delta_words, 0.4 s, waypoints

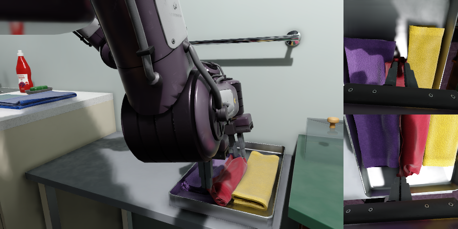R 74 325 576, 6 100 -4, 91 -7 -41, 1. L 204 330 767, 22 97 -6, 85 -22 -48, 14. Base. Camera 1104, -1 25 97, 100 4 0

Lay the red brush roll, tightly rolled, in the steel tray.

R right 0 close 1 L left 5 up 18 away 3 tipaway 0 open 10 B500500500
